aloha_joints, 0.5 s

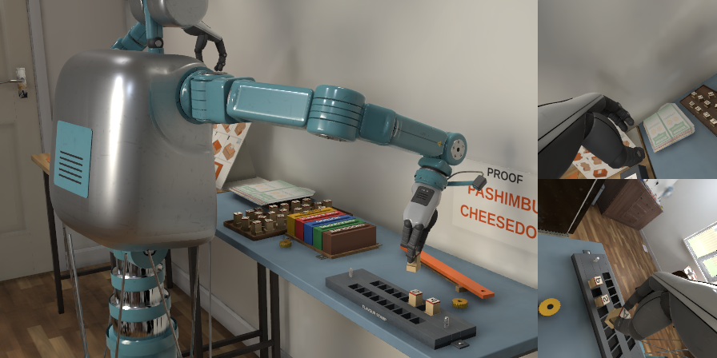R joints 99 85 -110 82 90 -104 157, 301 -588 108, 2 19 -98, -96 -27 -7, 5, tips 15 32 124, 16 59 125, 6 45 62. L joints 108 58 -49 127 88 -112 63, 411 250 429, 0 0 -100, -100 0 0, 39, tips 15 -19 124, 24 -74 125, 6 -74 125. Torso joints 256. Base. Camera -729 -1403 589, 61 75 -24, 77 -64 -3
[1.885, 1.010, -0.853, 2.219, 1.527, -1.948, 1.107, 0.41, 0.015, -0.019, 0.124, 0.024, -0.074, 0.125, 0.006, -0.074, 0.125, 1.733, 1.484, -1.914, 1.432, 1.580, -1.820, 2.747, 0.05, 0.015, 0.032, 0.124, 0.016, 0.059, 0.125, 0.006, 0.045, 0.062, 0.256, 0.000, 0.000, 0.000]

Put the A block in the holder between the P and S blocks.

[1.886, 1.009, -0.853, 2.220, 1.528, -1.950, 1.108, 0.41, 0.015, -0.019, 0.124, 0.024, -0.073, 0.126, 0.006, -0.074, 0.125, 1.620, 1.479, -1.925, 1.076, 1.786, -1.737, 2.794, 0.00, 0.018, 0.051, 0.117, 0.019, 0.041, 0.119, 0.006, 0.045, 0.062, 0.255, 0.000, 0.000, 0.000]
